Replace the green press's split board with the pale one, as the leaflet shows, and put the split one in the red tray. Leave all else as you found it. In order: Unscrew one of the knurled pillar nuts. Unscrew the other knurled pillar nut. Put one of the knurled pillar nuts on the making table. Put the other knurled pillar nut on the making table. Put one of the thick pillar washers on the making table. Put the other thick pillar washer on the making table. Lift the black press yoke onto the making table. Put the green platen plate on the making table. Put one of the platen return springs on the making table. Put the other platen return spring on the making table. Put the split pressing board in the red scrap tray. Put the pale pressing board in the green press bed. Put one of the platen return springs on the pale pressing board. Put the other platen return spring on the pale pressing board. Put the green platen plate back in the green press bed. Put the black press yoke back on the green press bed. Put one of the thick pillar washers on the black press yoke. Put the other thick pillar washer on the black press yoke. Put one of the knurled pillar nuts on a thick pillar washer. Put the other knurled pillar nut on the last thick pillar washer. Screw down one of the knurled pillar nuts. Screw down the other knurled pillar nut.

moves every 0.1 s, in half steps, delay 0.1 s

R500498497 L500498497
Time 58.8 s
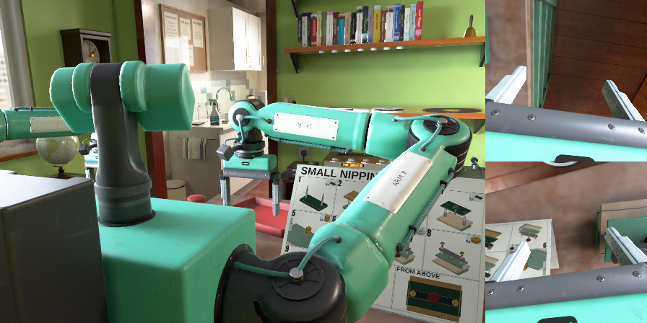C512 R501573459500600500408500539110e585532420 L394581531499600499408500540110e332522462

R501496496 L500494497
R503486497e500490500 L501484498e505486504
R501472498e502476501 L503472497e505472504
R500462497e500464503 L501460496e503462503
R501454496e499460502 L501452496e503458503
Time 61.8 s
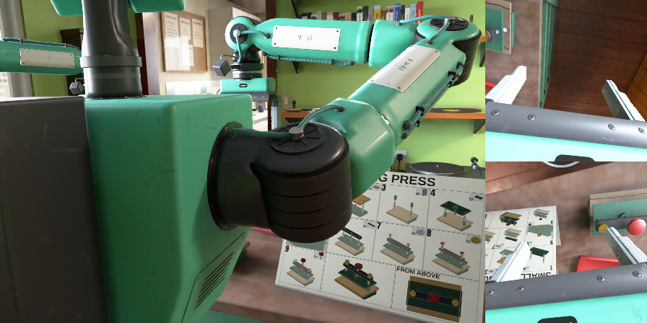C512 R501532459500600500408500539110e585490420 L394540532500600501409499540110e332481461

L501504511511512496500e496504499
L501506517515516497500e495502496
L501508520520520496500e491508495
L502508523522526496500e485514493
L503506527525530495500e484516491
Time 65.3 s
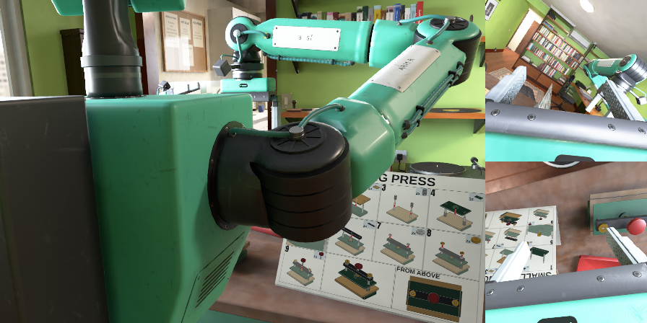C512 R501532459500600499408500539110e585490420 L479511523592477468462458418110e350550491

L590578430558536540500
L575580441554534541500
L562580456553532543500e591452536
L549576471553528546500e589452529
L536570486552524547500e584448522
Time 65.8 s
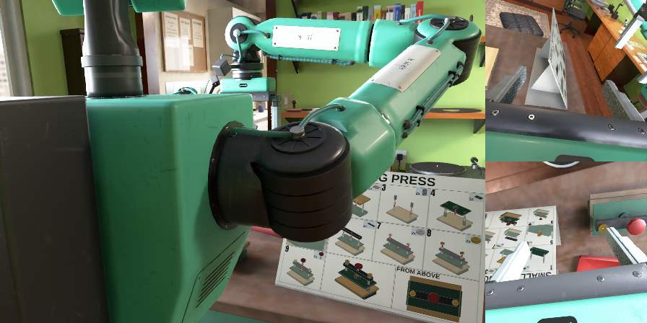C512 R501532459500600500408500539110e584490420 L500534508573536442444484419110e375539503

L524560500549520545500e578442517
L516550509547516543500e573442510
L508538518546512542500e571446506
L503526524544510541500e567454502
L498516527541508538500
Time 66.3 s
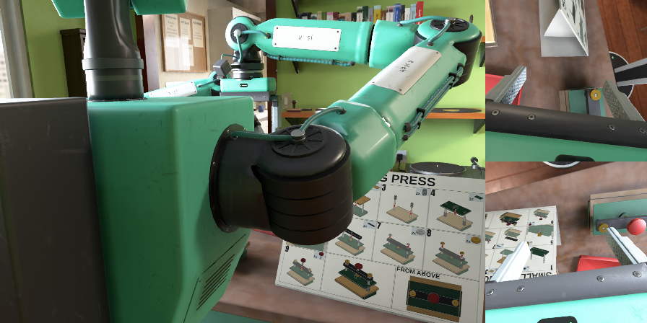C512 R501532459500600500408500539110e584490420 L506549510539583460435494425110e395525507

L496508529537504534500
L494502529532502530500
L493494526529502525500e542470494
L494490522526500522500e535480493
L494490519521500518500
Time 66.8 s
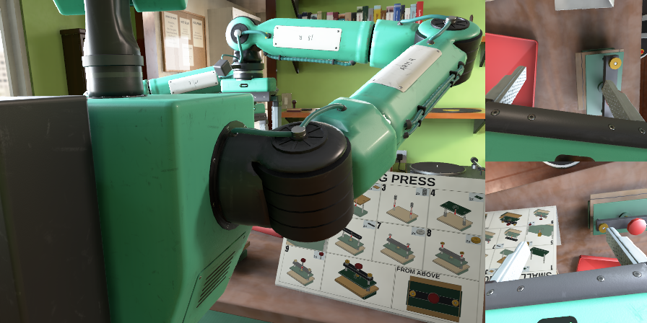C512 R501532459500600500408500539110e584490420 L505550518511599487433498426110e408513506

L495490515517500514500
L495490509512500510500
L496492505508500507500
hold
L498498499503500500500
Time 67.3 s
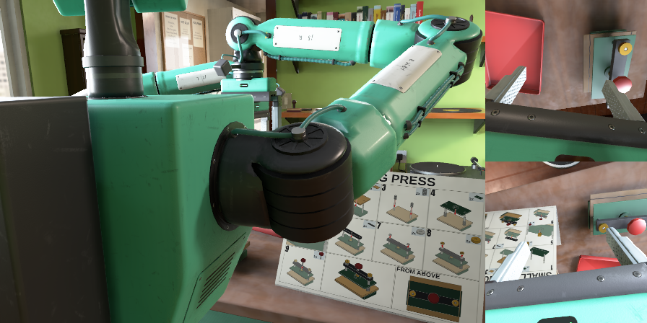C512 R501532459500600500408500539110e584490420 L504548522500600499433499425110e413508504

hold
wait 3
L498498496
L497496495
hold
hold
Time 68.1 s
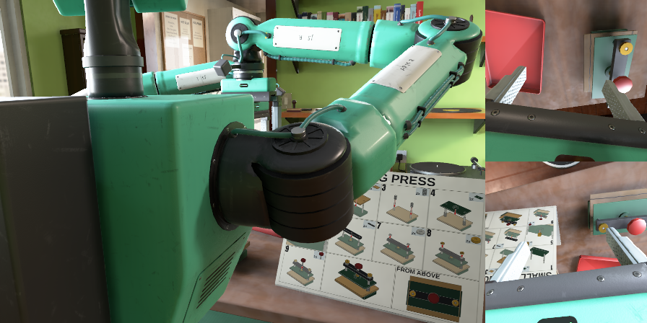C512 R501532459500600500408500539110e584490420 L503548522500600500433500425110e413507504

hold
B499502498
B498507494
B496513488
B493520481
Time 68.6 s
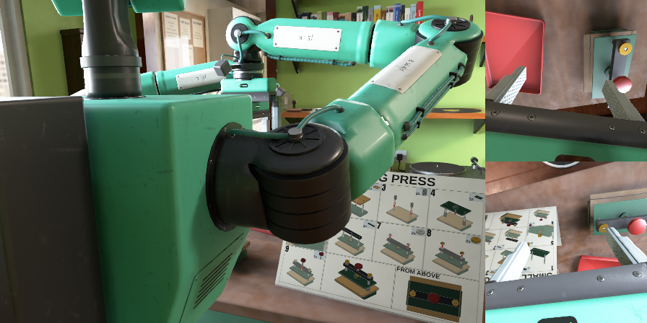C512 R501532459500600500409500540110e584490419 L504548521500600500432500426110e413507505

B491527475
B489534469
B487539464
B486544459
B485549455
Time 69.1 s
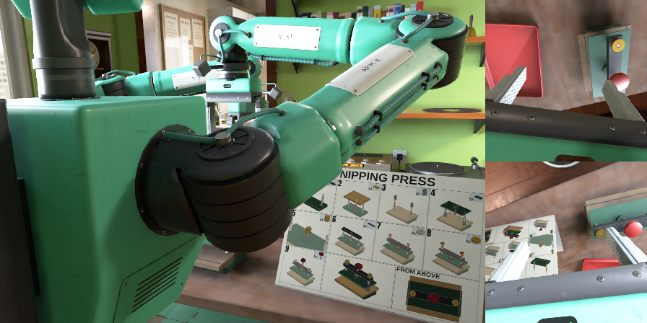C512 R492532455500600500414500551110e571490407 L502547516500600500424500435110e410507510

B484554450
B483558447
B482562443
L494498500 B481564441
B481566440
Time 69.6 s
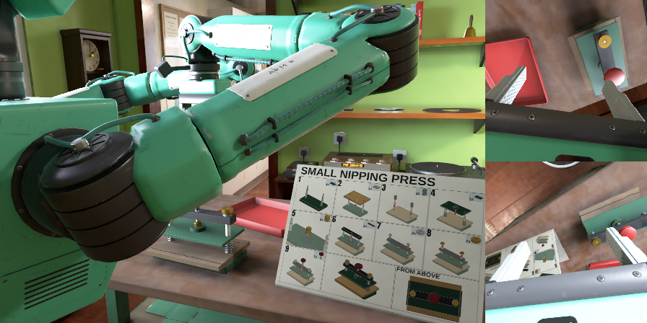C512 R474532450500600500428500569110e539490384 L499547508500600500412500453110e408507523

B481568438
B481567438
B480568437
B480567438
B481565440
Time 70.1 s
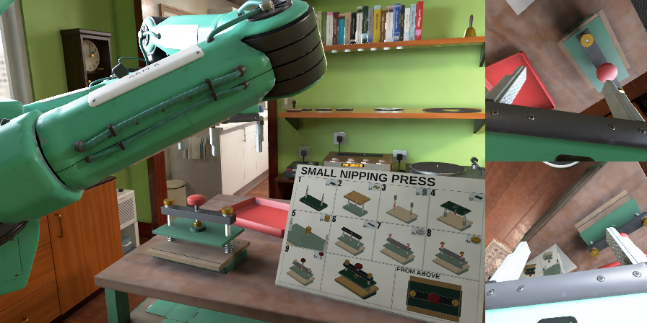C512 R458532450500600500444500583110e510490372 L494548501500600500404500474110e408507534

B482563442
B482561444
B483556449
B484552452
B486547456
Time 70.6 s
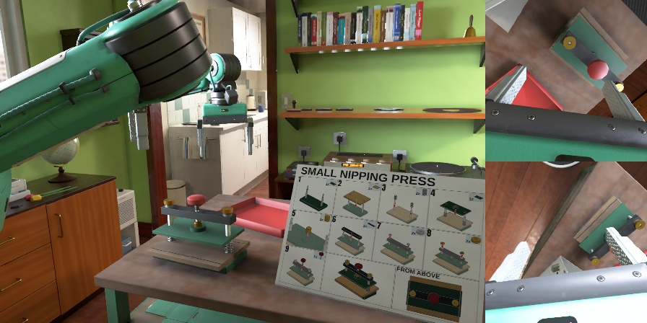C512 R441532453500600500463500593110e475490366 L487548495500600500400500495110e411507546

B487543460
B488537466
B490531471
B492524477
B494517484
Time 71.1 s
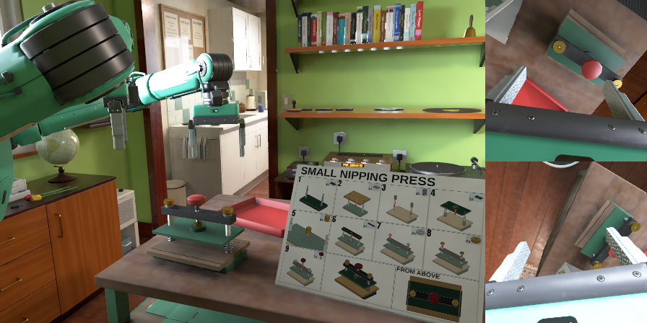C512 R431532457500600499476500597110e451490366 L482547493500600500400500508110e414507553

B496511490
B499505495
B500505495
B500512490
B499521482
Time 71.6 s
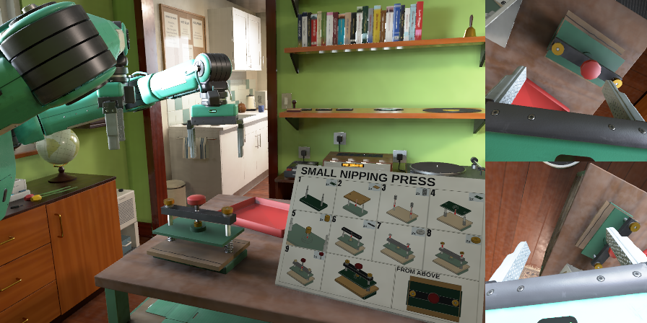C512 R429532457500600500479500598110e445490367 L482548491500600500401500512110e415507555

B499530474
B499538467
B500545460
B500551454
B501556449
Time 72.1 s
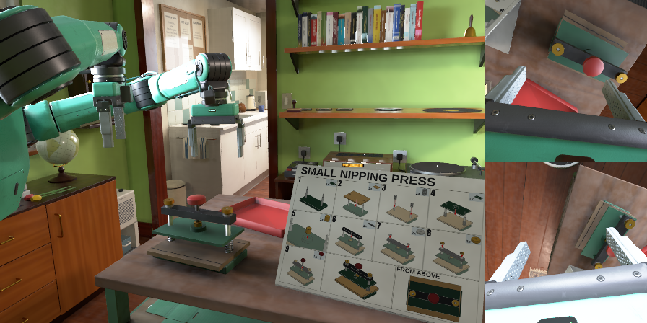C512 R426532465500600500493500600110e428490373 L482547492500600500403500526110e426507564

B501562445
B501565443
B500567440
B501569438
B501568439
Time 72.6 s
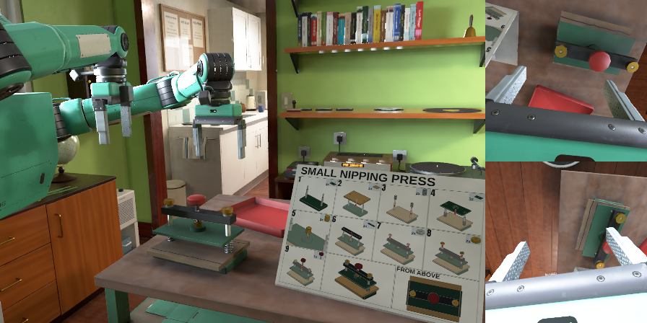C512 R423532478500600500516500599110e405490388 L484547491500600500412500547110e446507574

B501567441
B500564443
B500561446
B500556450
B501552453
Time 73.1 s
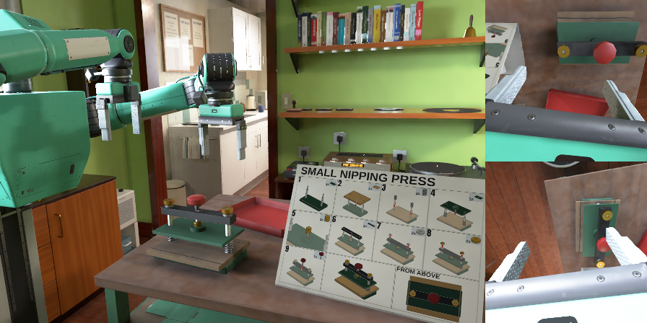C512 R423532490500600500535500594110e389490403 L486548491500600500422500563110e462507579

B500545460
B500538467
B500530473
B499521481
B499512489
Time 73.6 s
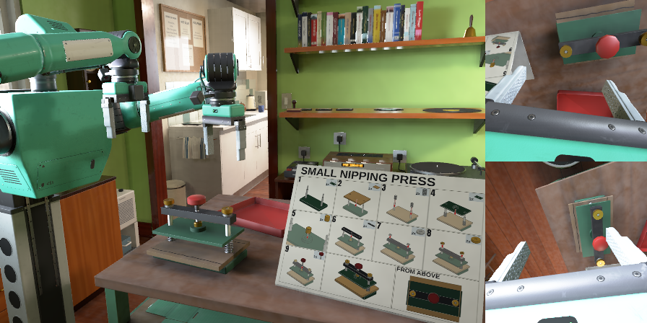C512 R425532498499600500547501588110e378490417 L487548490500600500432500573110e477507581

hold
hold
hold
hold
hold
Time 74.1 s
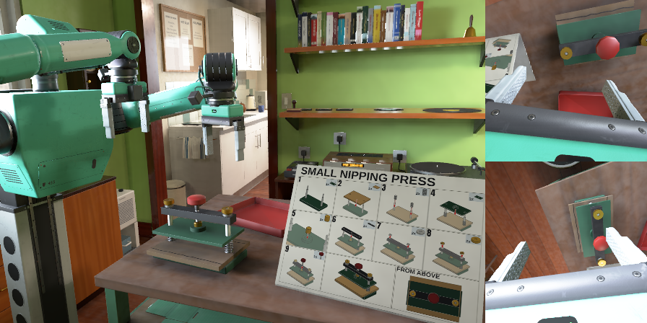C512 R425532498500600500548500588110e377490419 L486548489500600500433500574110e478507581

hold
hold
hold
R500500503500512500500 L497500500
R503500505500530500500 L499502502
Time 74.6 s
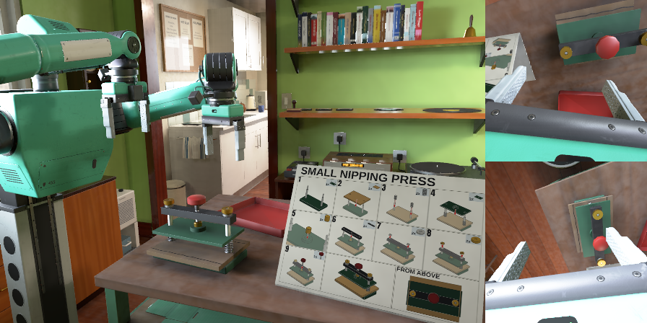C512 R425532498500600500549500587110e377490419 L486548489500600500433500574110e478507581

R509502508500554500500 L499508502
R512504510500576500481e500476513 L497510500500500500481
R514504512500590500500e497468516 L497512500
R516504512500596500500e497468519 L497512500
R516508512501598498500e500472518 L498514499
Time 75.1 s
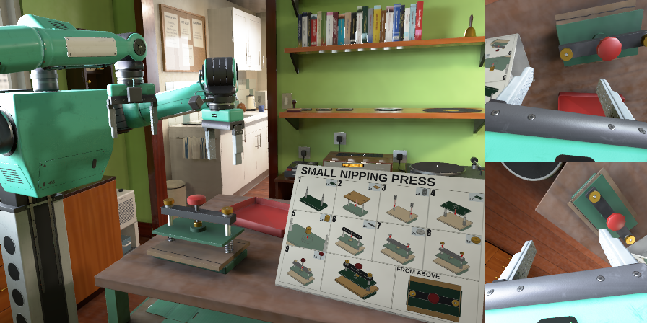C512 R428533500499600500592501538091e377484422 L486551489500600500433500574091e479508581

R516514512500596497500e501474520 L498514499
R515526513500598500500e506478521 L498514499500502500500
R515536513500598500474e510482522 L499516502500502500474
R516542512500598500500e512482523 L499516502
R516546512500596500500e510482525 L498514499
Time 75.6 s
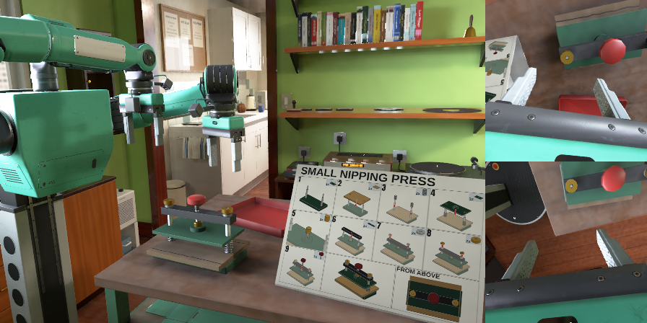C512 R433541503499600500585501448074e377477428 L487555489500600500433500574072e479511581

R515546513501598498500 L498514499
R515544513500598497500 L497514500
R515544510498596499500 L497514500
R516542512500596500500e518482537 L498516499
R516536512500598500500e517478541 L498516499
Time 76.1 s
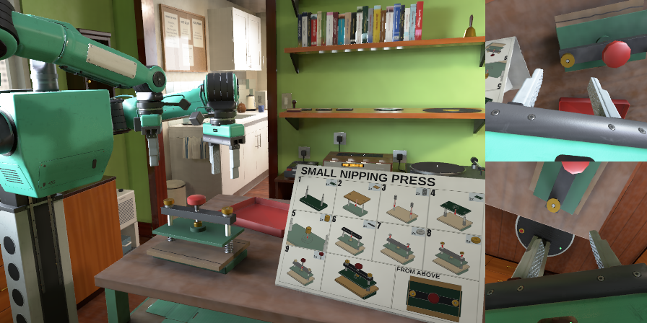C512 R438554506500600500508500400065e381471436 L487560488500600500433500574065e479513581

R515532513500598500481e516478543 L497514500500502500481
R515530513500598500500e516480546 L497514500
R515528510500594500500e515482547 L498514499
R512530510501588498500 L497518497
R511532509500576497500 L498522499
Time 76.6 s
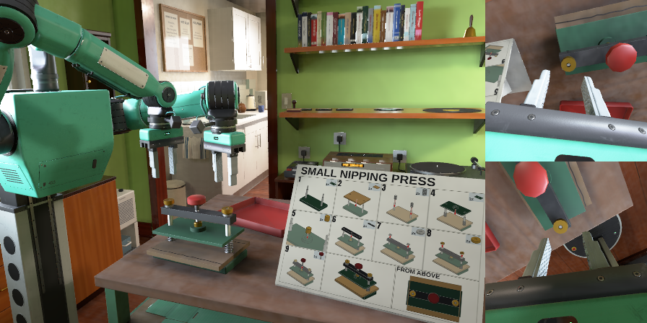C512 R443563509499600500425500434046e385465449 L487565488500600500434500575046e480515580

R508530507500552500500 L497524500
R505522504500526500500 L497520500
R499512502500512500500 L497510500
R497502500
hold
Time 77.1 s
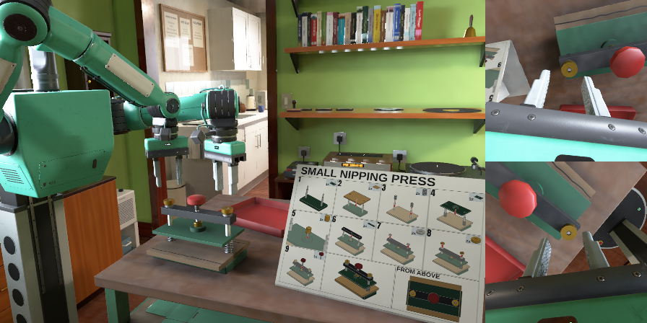C512 R445570510500600500407500464046e388463457 L487570488500600500434500575046e480518580

hold
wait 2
R497498500
R494496500
hold
hold
